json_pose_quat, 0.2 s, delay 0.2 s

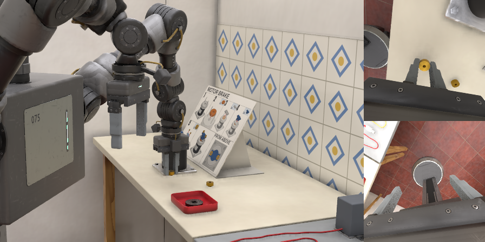R 342 -41 335, 0 0 -100, -6 -100 0, 110. L 215 651 50, 0 0 -100, 74 68 0, 23. Camera 785 -1153 621, -28 94 -21, 96 29 1
{"right": {"position": [0.342, -0.041, 0.335], "rotation": [0.000, 1.000, -0.029, 0.000], "gripper": 0.110}, "left": {"position": [0.215, 0.651, 0.050], "rotation": [0.001, 0.403, 0.915, -0.001], "gripper": 0.023}}

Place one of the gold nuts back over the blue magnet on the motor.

{"right": {"position": [0.342, -0.043, 0.336], "rotation": [-0.001, 1.000, -0.030, 0.001]}, "left": {"position": [0.196, 0.707, 0.156], "rotation": [-0.001, 0.096, 0.995, 0.000], "gripper": 0.011}}
